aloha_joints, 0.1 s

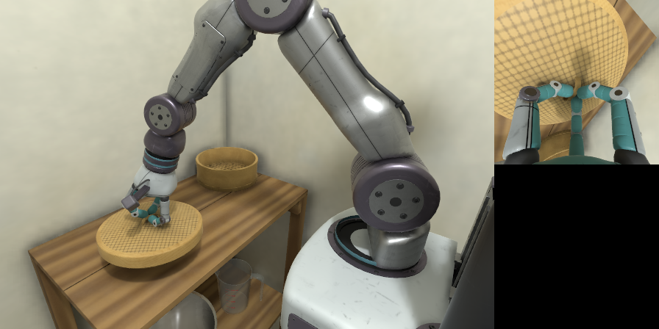R joints -21 31 113 18 26, 443 151 98, 29 11 -95, 96 -9 28, 6, tips 0 -12 111, 7 4 110, -7 4 109. Torso joints 921. Camera 3 417 429, 55 -73 -41, -79 -61 2
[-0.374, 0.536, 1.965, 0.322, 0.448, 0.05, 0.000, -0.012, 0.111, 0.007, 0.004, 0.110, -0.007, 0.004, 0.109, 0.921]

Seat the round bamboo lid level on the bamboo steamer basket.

[-0.372, 0.528, 1.961, 0.334, 0.446, 0.00, 0.000, -0.006, 0.107, 0.001, 0.000, 0.104, -0.004, 0.002, 0.105, 0.921]
